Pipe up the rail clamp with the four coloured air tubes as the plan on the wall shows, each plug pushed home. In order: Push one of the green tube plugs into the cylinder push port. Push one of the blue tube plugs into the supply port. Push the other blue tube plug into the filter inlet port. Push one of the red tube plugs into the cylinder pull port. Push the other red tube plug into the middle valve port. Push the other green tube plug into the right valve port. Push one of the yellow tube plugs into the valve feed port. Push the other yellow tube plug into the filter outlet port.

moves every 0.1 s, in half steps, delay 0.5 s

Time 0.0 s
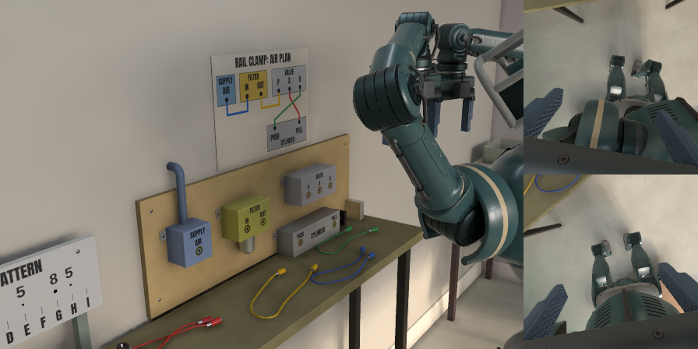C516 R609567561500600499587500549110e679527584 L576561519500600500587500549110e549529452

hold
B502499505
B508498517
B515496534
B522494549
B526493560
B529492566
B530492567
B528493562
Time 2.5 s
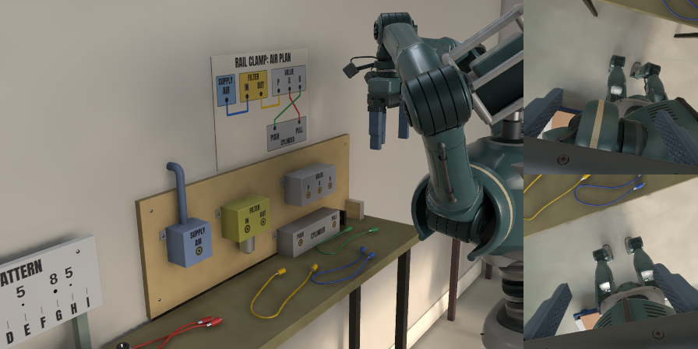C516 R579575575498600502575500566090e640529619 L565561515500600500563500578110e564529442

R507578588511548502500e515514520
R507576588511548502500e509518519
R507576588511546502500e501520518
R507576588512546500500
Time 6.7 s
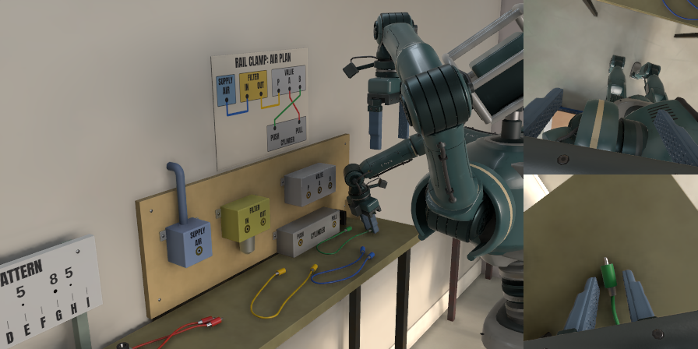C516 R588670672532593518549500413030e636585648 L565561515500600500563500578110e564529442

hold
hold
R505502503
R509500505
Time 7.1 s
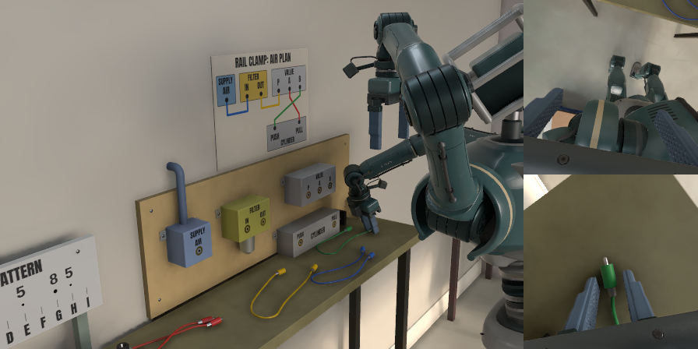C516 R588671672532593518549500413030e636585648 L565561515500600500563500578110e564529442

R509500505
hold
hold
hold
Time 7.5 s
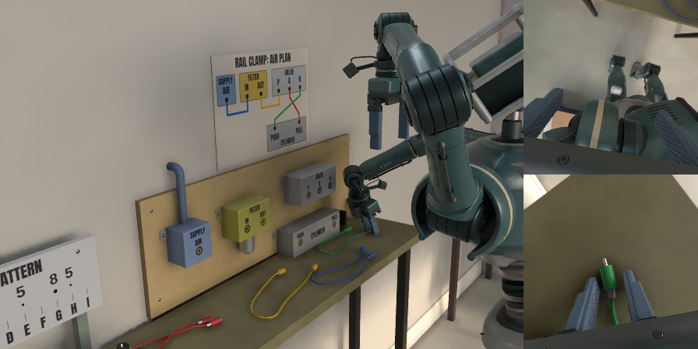C516 R588671672533593518548499412030e636586648 L565561514500600500563500578110e564529442

R500500502502498502470
hold
R500500502500500500500
R500500500
hold
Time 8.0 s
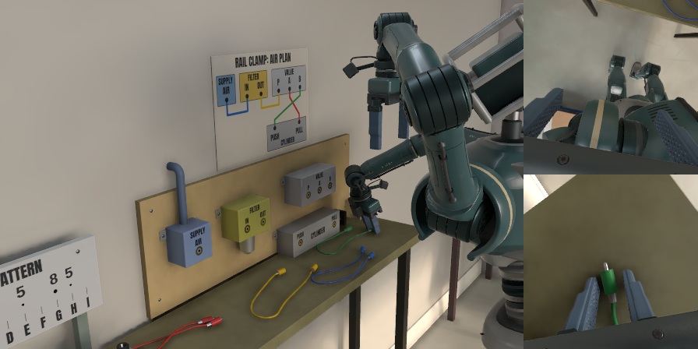C516 R590671672533593518548500412030e637586648 L565561515500600500563500578110e564529442

hold
hold
hold
R506474497
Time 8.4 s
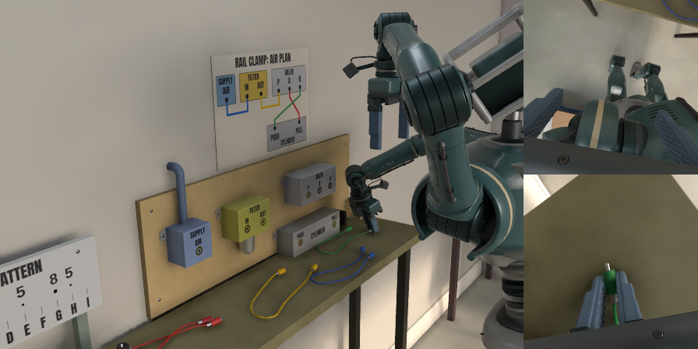C516 R590671672533593519549500413014e637585648 L565561515500600500563500578110e564529442

R509444492500498500500
R513414496500488500500
R514396500500474500500
R513388508500462500500
R512388514502452500500
R511388516505446503500e564448495
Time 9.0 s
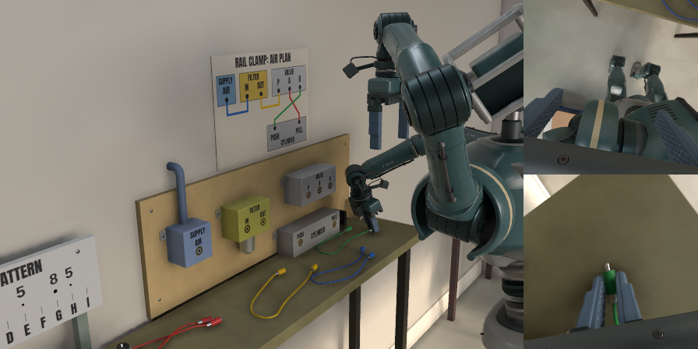C516 R590667672533593519549500413014e640582649 L565561515500600500563500578110e564529442

R509386517508444509500
R509388517510442513500
R507388517513440516500
R505386517515440516500
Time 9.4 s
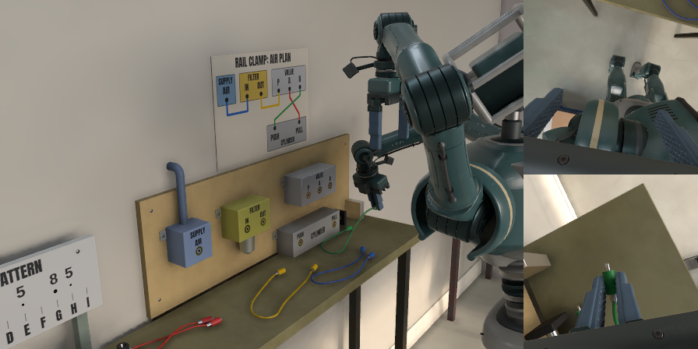C516 R593644673527593526567501426014e652570650 L565561515500600500563500578110e564529442

R505386515517440515500
R504386513519442515500e568502485
R504386513521444515500e558502484
R506384513524446510500e544504487
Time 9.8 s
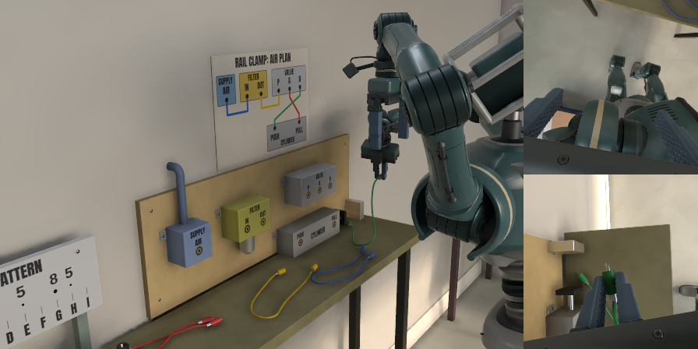C516 R595620676505592539592511462014e670563648 L565561514500600500563500578110e564529442

R506384513526450508500e531500489
R504386513527452506500e517492491
R500386512529456501500e503484493
R489386508530458495500e483466493
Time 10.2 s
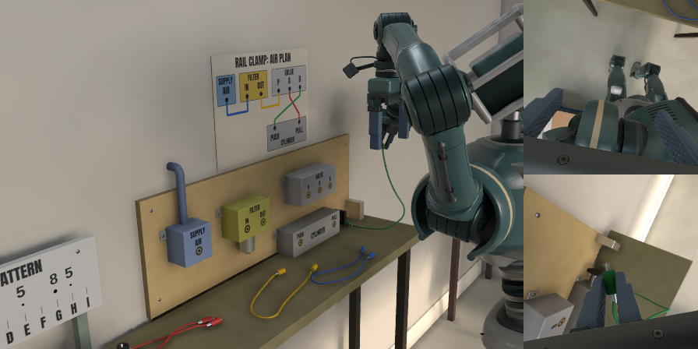C516 R596594679474585546596525508014e685564645 L565561515500600500563500578110e564529442

R472394503529460489500
R451426488526464484500
R436470470521470480500
R436526458512482484500
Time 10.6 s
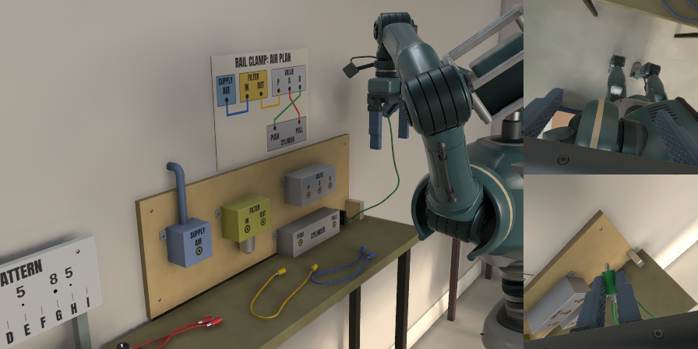C516 R597568682451573547584525548014e689562643 L565560515500600500563500578110e564529442

R445572452500494490500
R456592453494498491500
R458596452492498491500e485506507
R455596449493500493500
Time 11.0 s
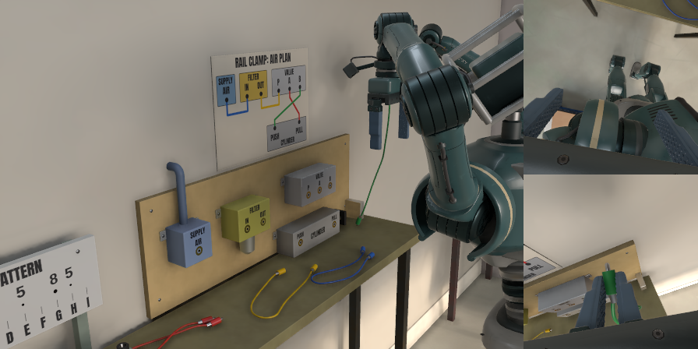C516 R589549681444569546567506574014e680553642 L565561515500600500563500578110e564530442

R455594449495500493500
R457596450493500493500
R457594450493500493500
R457594450493500493500e452502504
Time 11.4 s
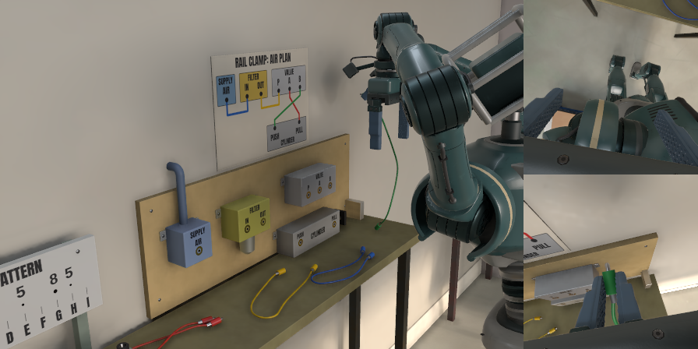C516 R578565671448573543563500577014e675554643 L565561515500600500563500578110e564530442

R455594451493498493500e446502503
R457594450493498493500
R457594450492500491500
R457594450495500493500
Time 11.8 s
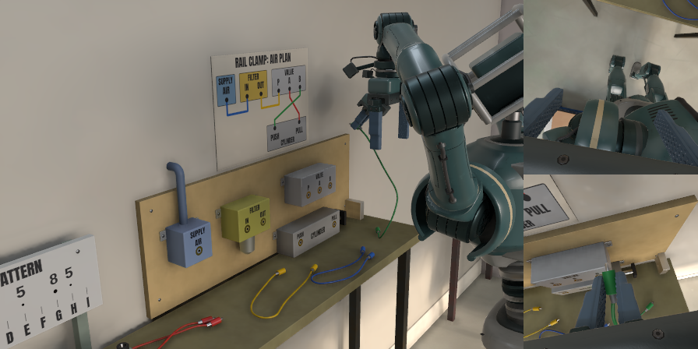C516 R568586659452578540564500577014e668556645 L565561515500600500563500578110e564530442

R457594450495500493500
R457594450493500493500
R455592451493500493500e423526486
R457594450493500493500e422530483
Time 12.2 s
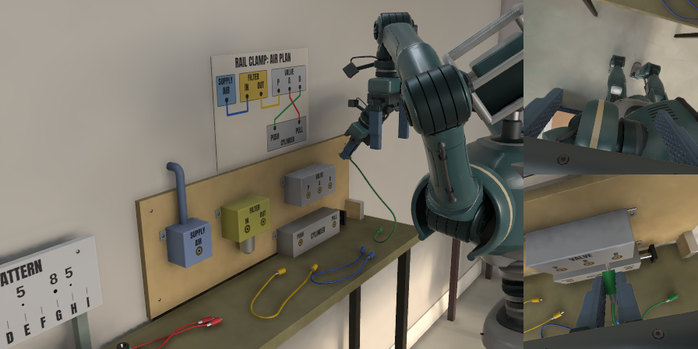C516 R559607648457583535563500577014e654557646 L565561515500600500563500578110e564529442

R457594450493498493500e424538480
R457594450493498493500
R460590452495500493500
R465578457495500495500
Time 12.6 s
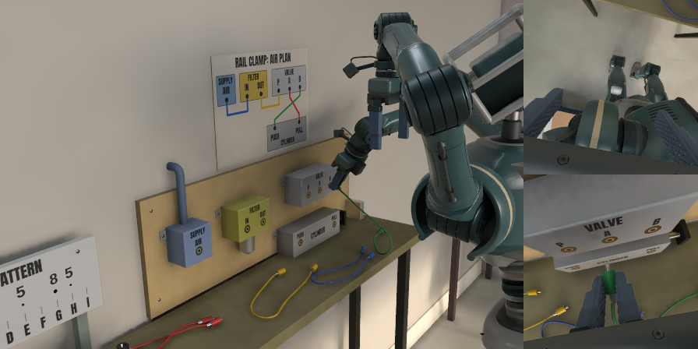C516 R550628637462587531564500577014e638563644 L565561515500600500563500578110e564530442

R470564464495500495500
R480546475
R487532484498500498500
R493516493
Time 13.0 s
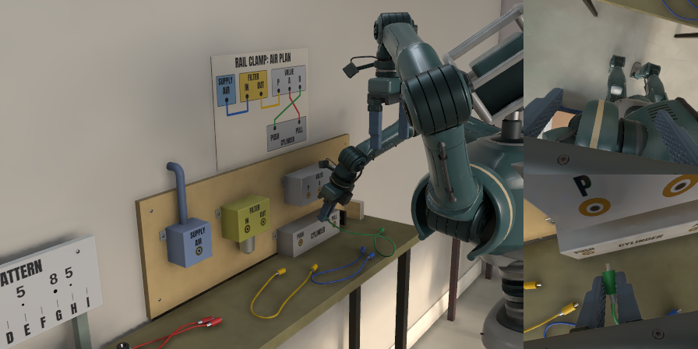C516 R540648626467591527563500577014e621573638 L565561515500600500563500578110e564529442

R497504496
hold
hold
hold
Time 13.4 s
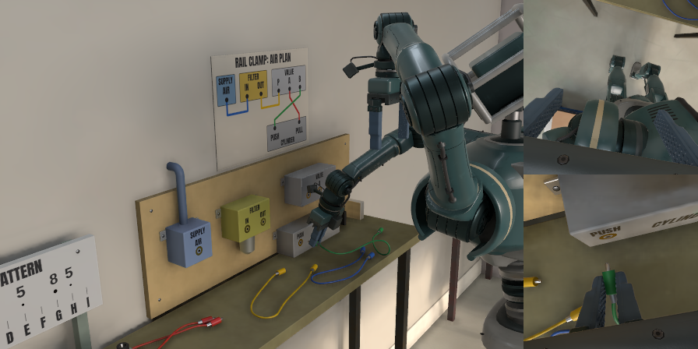C516 R535661619470592525563500577014e613580634 L565561515500600500563500578110e564529442

hold
hold
hold
hold
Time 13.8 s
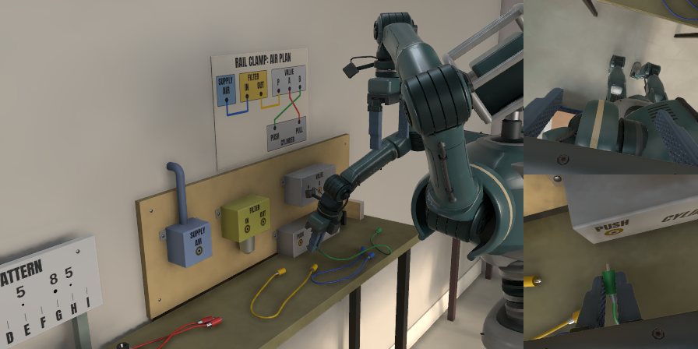C516 R534663619470592524563500577014e613580634 L565561515500600500563500578110e564529442

hold
hold
R499500506
R496502515
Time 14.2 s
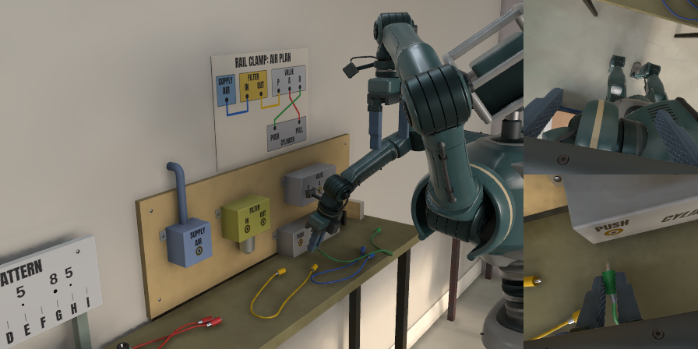C516 R534663619470592524563500577014e613580634 L565561515500600500563500578110e564529442

R496504525500500498500
R493502530
R486500529
R484500523
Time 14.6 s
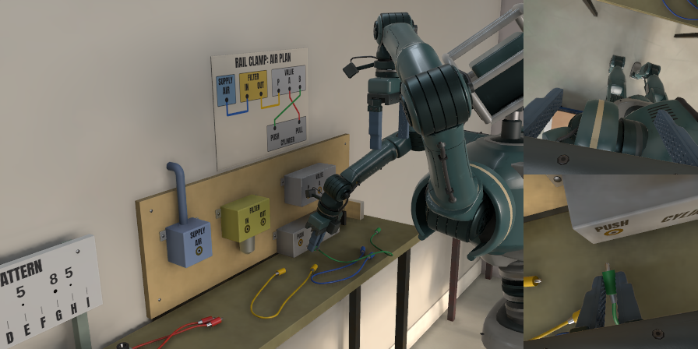C516 R534663619470592524563500577014e613580634 L565561515500600500563500578110e564529442

R486500514
R489500510
R493500505
hold
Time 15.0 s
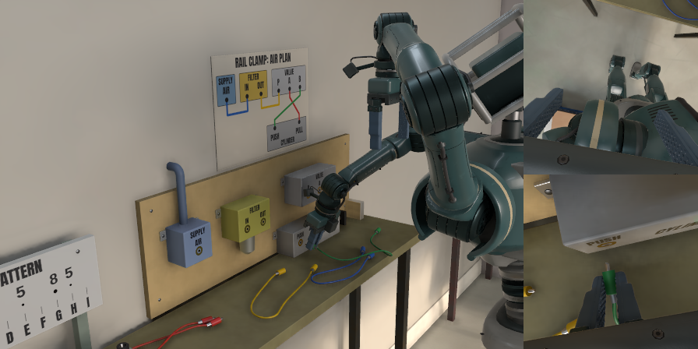C516 R532663624471593524563500577014e613582634 L565561515500600500563500578110e564529442

hold
R496500503
R495500505500500502500
R491500510503500504500
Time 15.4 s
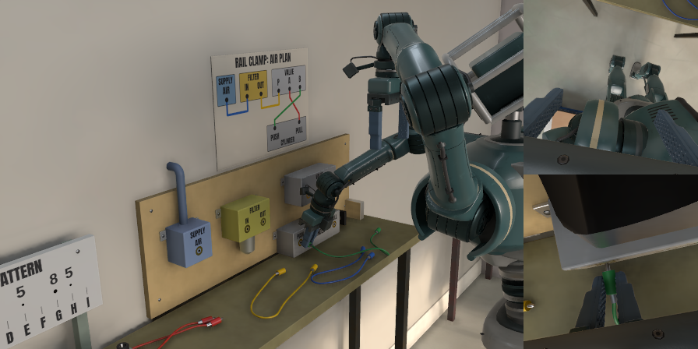C516 R530663627471593524563500577014e612583634 L565561514500600500563500578110e564529442

R486500514
R483500517
R481500519503500504500
R481502519
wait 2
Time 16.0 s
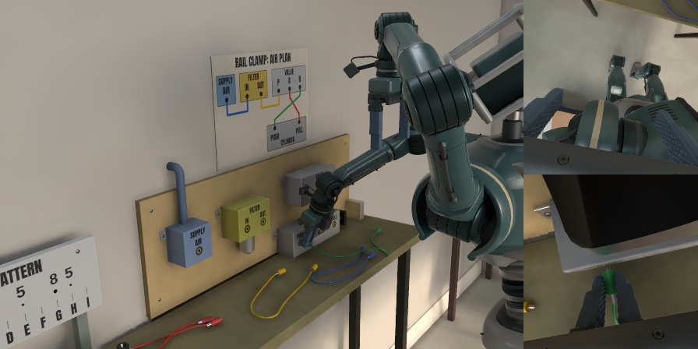C516 R529663628471592524563500577014e612583633 L565560514500600500563500578110e564529442

hold
R491500510502502502500
R497500505500502502500
R500502502500500500500
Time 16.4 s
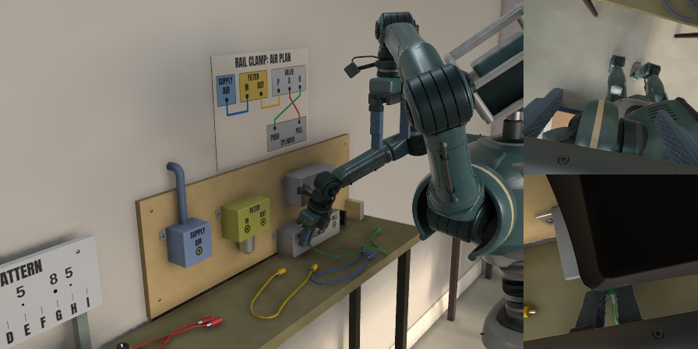C516 R528663628471593524563500578014e611584633 L565560514500600500563500578110e564529442

R502502500
R502502498
hold
R502502498498500498500
hold
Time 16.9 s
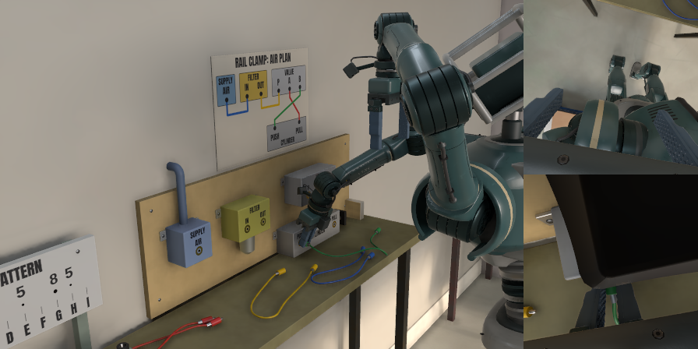C516 R528663628471593524563500578014e612583633 L565561515500600500563500578110e564529442

hold
R502502500500500500516
R500502500
hold
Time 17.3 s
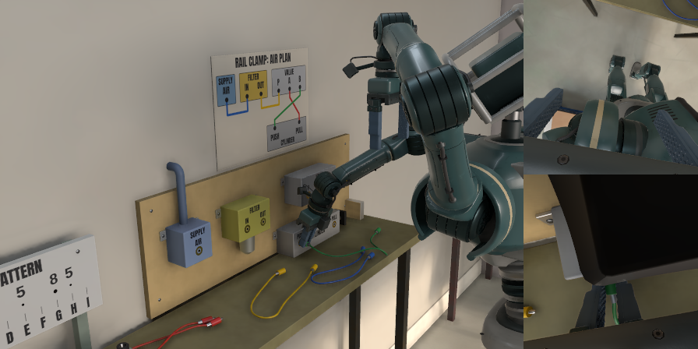C516 R528663628471593524563500577014e612583633 L565561515500600500563500578110e564529442

hold
R500498500
hold
hold
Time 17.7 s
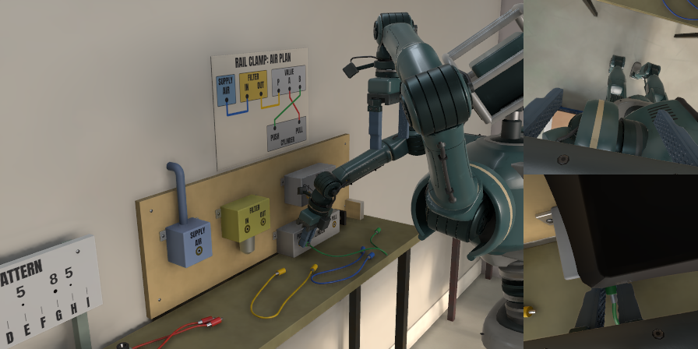C516 R528663628471593524563500578023e612584633 L565561515500600500563500578110e564529442

hold
R511478492500502500500
R525456480500508500500
R543452468500530500500
R559462462500552500500
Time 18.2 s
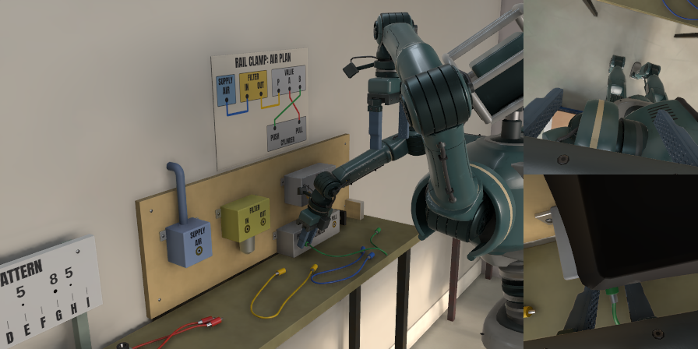C516 R528663628471593524563500577030e612584633 L565561515500600500563500578110e564529442

R561474464502564502500e496462488
R559484466502568502500e489472484
R557490466500568500500e487482484
R557492466500568500500
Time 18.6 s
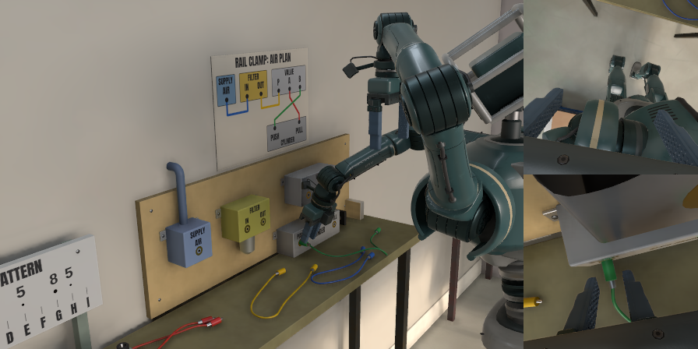C516 R534656624473593527571500570030e614578634 L565561515500600500563500578110e564529442

R555496467502568500500
R557502466502568500500
R558512468500568500500
R556524472500566500500
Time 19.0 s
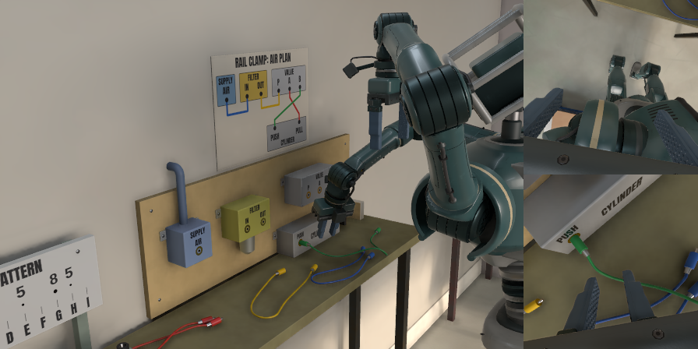C516 R547651617489592538596500528030e613571632 L565561514500600500563500578110e564530442

R550542484500554500500
R540554495500540500500
R528548499500528500500
R518534501500518500500
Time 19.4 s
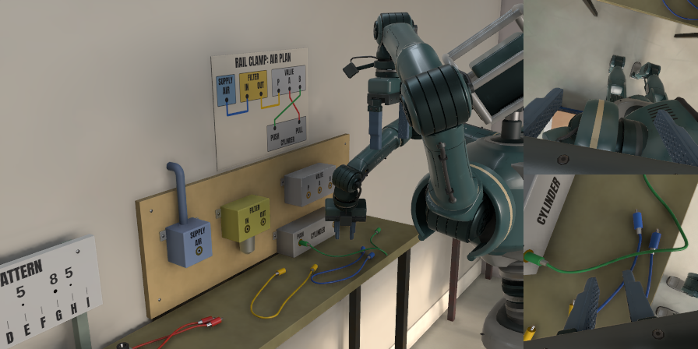C516 R560652610509592539597500477030e610571629 L565561514500600500563500578110e564529442

R508518501500510500500
hold
hold
hold
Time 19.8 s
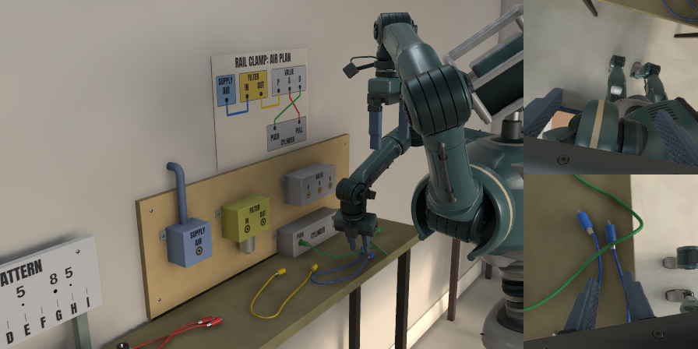C516 R569662607522591535585500447030e610578631 L565561515500600500563500578110e564530442

R496510503500500500496
R495520507500502500500
R502524510
R509522515
R516516522
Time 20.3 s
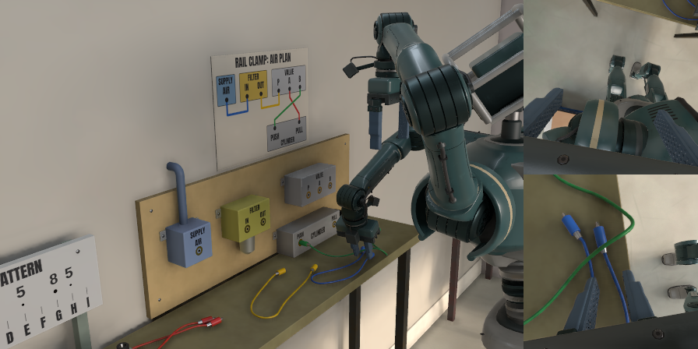C516 R570664608523591534582500443030e610579631 L565561515500600500563500578110e564530442

R521508529
R524504533e523488518
R524504533e523492518
R519504529e523498518
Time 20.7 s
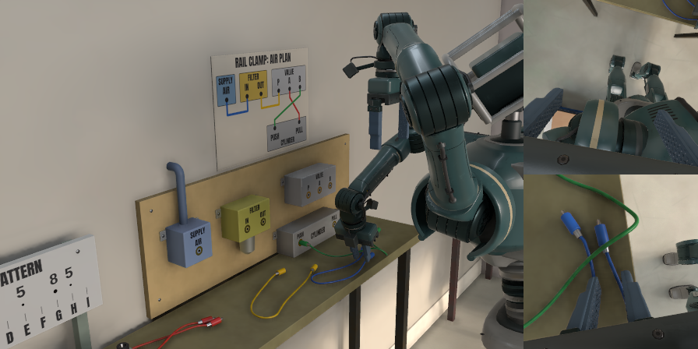C516 R570668609524591533582500442026e610582631 L565561515500600500563500578110e564530442

R518506523e518498513
R513506516
R508508509
R505510505
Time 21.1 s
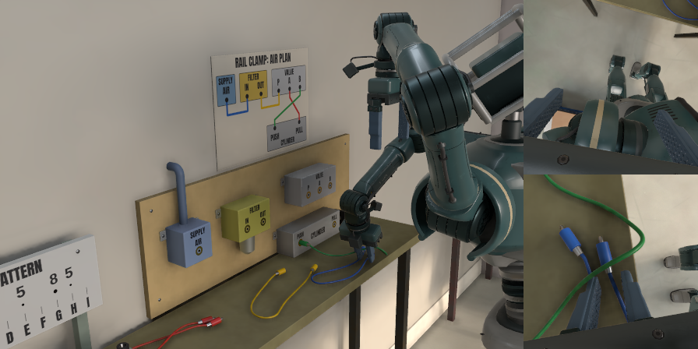C516 R574670616523591533582500442026e615581635 L565561515500600500563500578110e564529442

hold
hold
R505502503
R505496503
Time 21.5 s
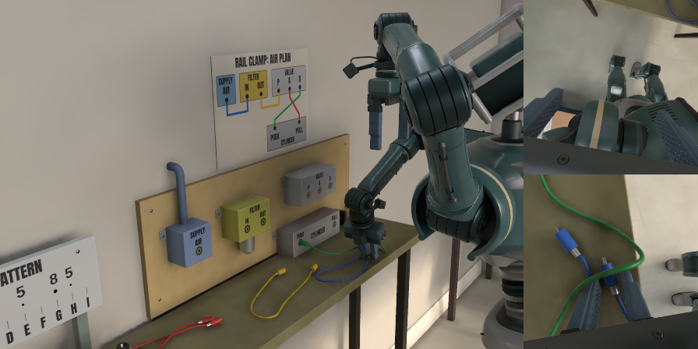C516 R577670620523591533582501443026e617580637 L565561514500600500563500578110e564529442

R506496501
R507498495
R505506495
R502510498
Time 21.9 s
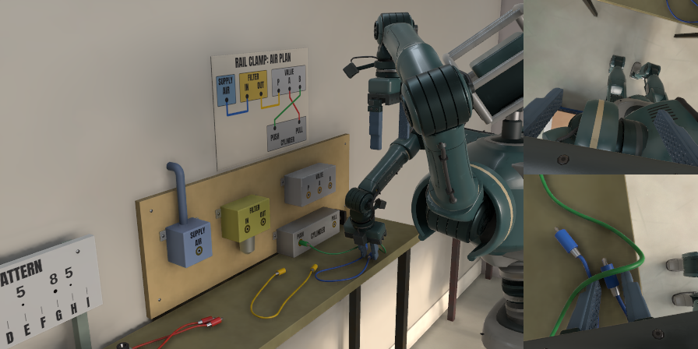C516 R577670620522592533582501443026e618580638 L565561514500600500563500578110e564529442

R500508500
hold
R500502500
hold
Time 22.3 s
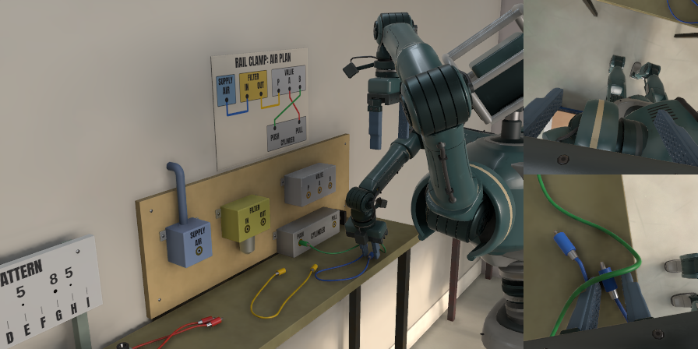C516 R579670619523591533582500442026e618580638 L565561515500600500563500578110e564529442

R498502500500500500474
R496500503
R495500505
R494500503
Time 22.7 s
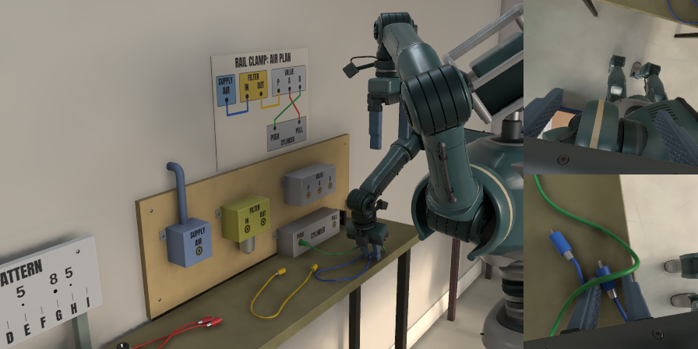C516 R579671619524591533582500442026e618580638 L565561514500600500563500578110e564529442

hold
hold
hold
hold
hold
